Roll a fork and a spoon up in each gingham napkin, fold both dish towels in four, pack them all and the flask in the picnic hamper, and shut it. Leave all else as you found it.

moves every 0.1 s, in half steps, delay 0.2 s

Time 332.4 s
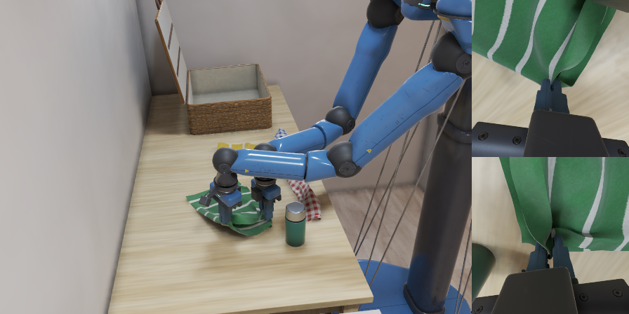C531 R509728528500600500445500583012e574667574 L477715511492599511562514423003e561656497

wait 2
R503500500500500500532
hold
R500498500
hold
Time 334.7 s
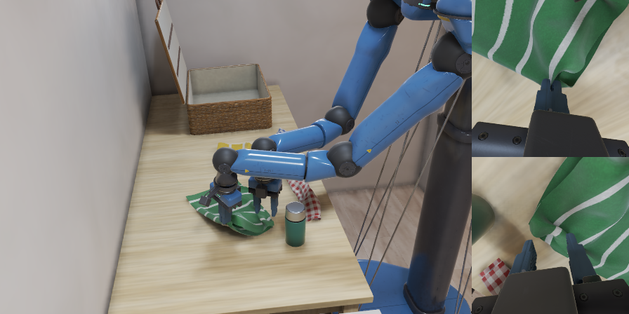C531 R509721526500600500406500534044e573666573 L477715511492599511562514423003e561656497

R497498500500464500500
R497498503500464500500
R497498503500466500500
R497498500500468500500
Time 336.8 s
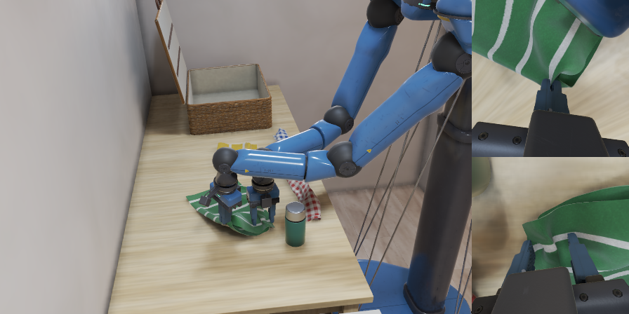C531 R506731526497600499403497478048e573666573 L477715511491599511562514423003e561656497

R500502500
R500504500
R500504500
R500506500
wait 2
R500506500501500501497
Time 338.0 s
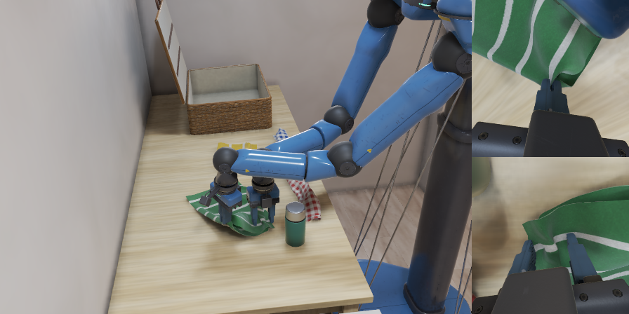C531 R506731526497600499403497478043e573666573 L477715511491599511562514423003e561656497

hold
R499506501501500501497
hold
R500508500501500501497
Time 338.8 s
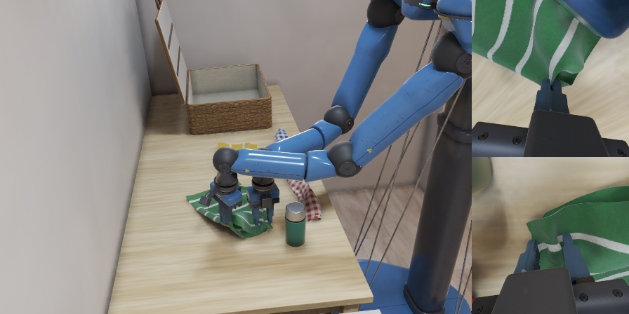C531 R506731526497600499403497477032e573666573 L477715511491599511562514423003e561656497

hold
R500508500501500501497
hold
R500508500500500500497
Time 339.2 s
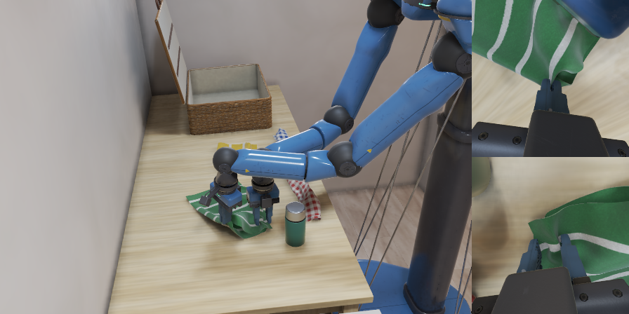C531 R506731526497600499403497477027e573666573 L477715511491599511562514423003e561656497

hold
R499506501500502500497
hold
R499508501501500501497
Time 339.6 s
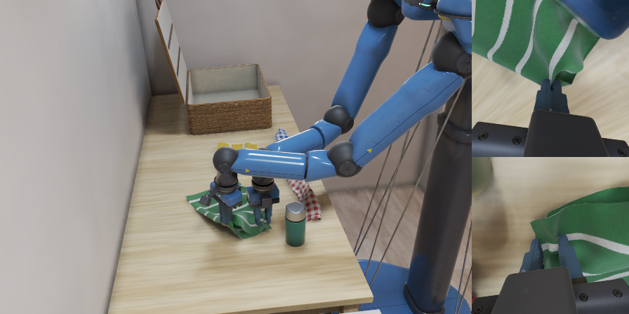C531 R506731526497600499403497477022e573665573 L477715511491599511562514423003e561656497

hold
R501508501501500501497
hold
R501506501500500500497
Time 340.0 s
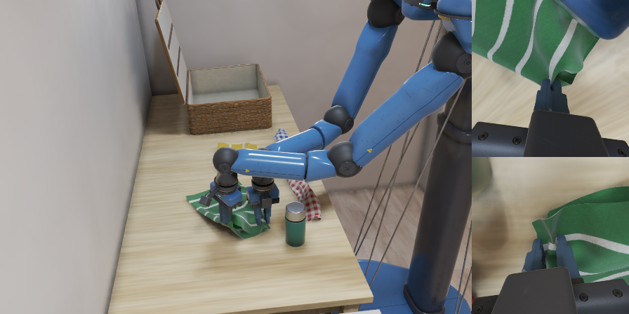C531 R506731526496600499403496478018e573665573 L477715511491599511562514423003e561656497

hold
R500508503501500499497
hold
R501508501500500500497
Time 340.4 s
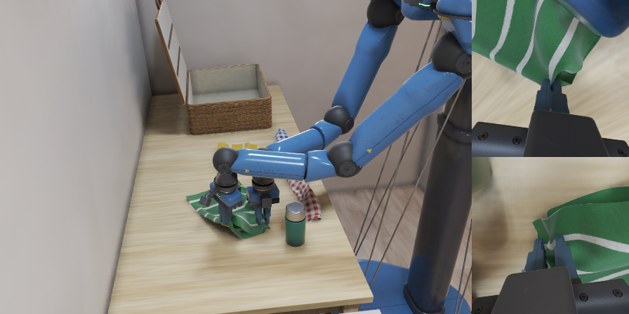C531 R506731526496600499403496478015e573666573 L477715511491599511562514423003e561656497

hold
R503506503
R503508503501500499497
hold
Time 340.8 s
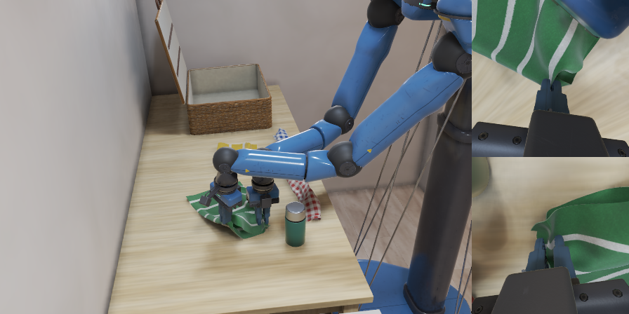C531 R505731526496600498403496478014e573666573 L477715511491599511562514423003e561656497

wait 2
R503508503501500499494
R503506503501500499494
hold
R501508501
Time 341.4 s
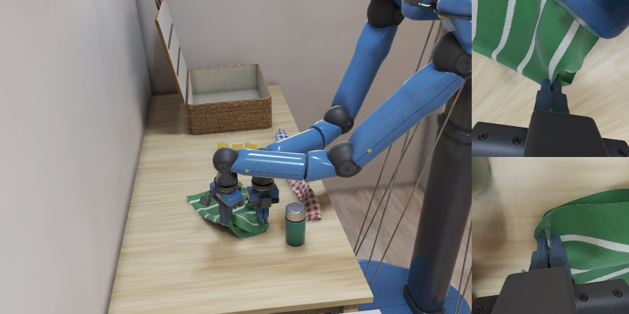C531 R505731526496600498403496478006e573666573 L477715511491599511562514423003e561656497

hold
hold
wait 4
R503506503
R501496504503502500500
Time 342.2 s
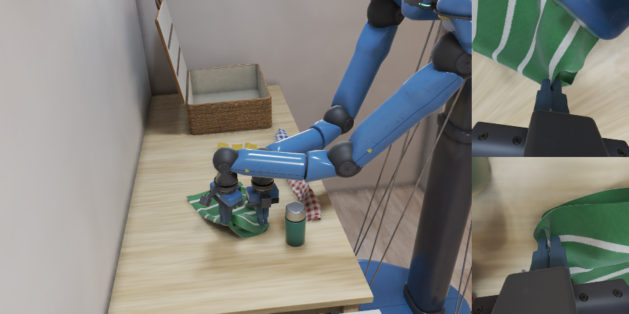C531 R505731526496600499403496478006e573665573 L477715511491599511562514423003e561656497

R501482507506504500500
R501466510507504499495
R501456513510506499500
R498452515510506502500 L500494500
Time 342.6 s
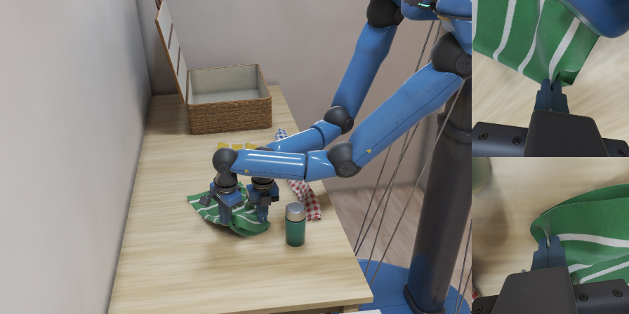C531 R506728527496600502402497479004e573666573 L477715511492599511562514423003e561657497

R496452517508504503500 L500490500
R498454521507504505500 L500484500
R496456522507504505500 L500482500
R496466520506502503500 L500482500
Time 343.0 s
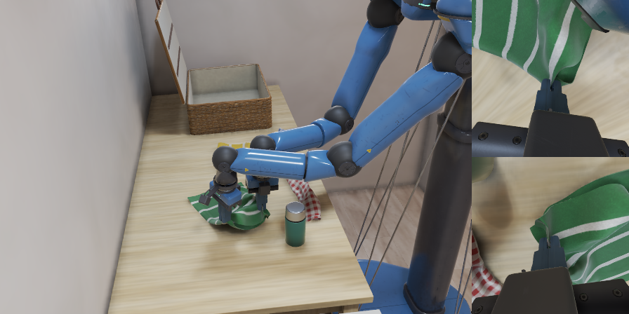C531 R505718531495600508402496483003e573665573 L477714511492599511562514423003e561656497

R498478515506502503500 L500486500
R500490508 L500492500
hold
hold
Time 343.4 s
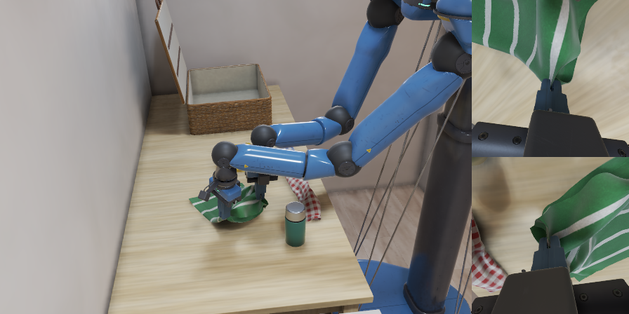C531 R504711535492599512401494485003e573666573 L477710511491599511562514423003e561656497

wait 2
R498484507501496501500 L503486503503496503500
R498466515504492504500 L504470507504492504500
R498452521507490510500 L507456510507488507500
R497444527508486512500 L508446514509484510500
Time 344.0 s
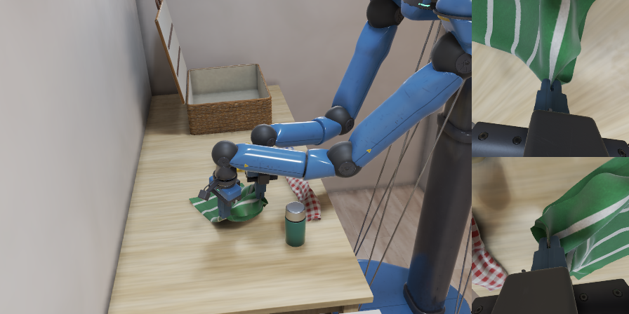C531 R504710535492599513402494483003e573666573 L477709511491599512563515424003e562657497

R497442530509484510500 L511446515511482509500
R495446529509486510500 L511448515511482509500
R496452528508486512500 L511454515509484510500
R496454528509484513500 L512456516508484512500
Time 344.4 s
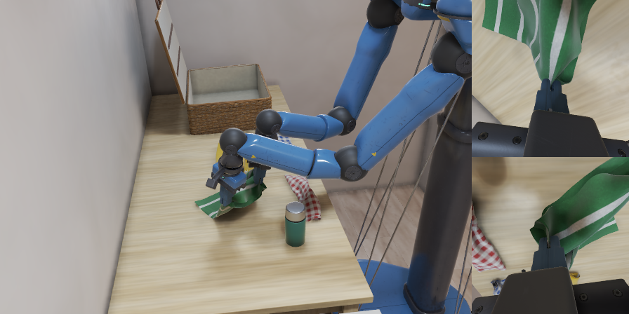C531 R503698541483597516405488473003e575667575 L478698514482597517570524433003e566660497

R497458527509484513500 L515460516508482512500
R500460527508484512500 L515460516508482512500
R500462527507482513500 L516464515507484513500
R499464528507482513500 L516464515507484513500
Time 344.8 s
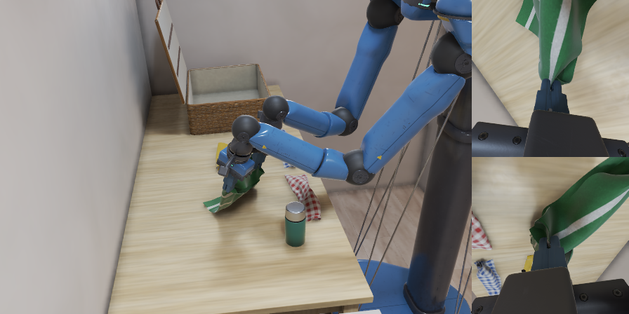C531 R502688547472594520410481461003e578669577 L481688517472594520576535445003e571664497

R499466528507484513500 L519466515507482513500
R500468527508484514500 L521468516507482513500
R502468526508482514500 L522468515507484513500
R502470526508482512500 L522470515507484510500
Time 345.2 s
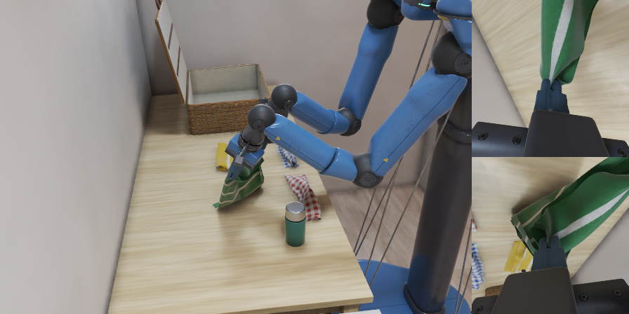C531 R502680553460590520418475448003e581671580 L485680521460589520578545457003e577667498

R500470524508484512500 L523470517507482510500
R502470523507484513500 L523470517507482513500
R502472523504482513500 L522472515504482513500
R502472523504480513500 L523472517502482511500
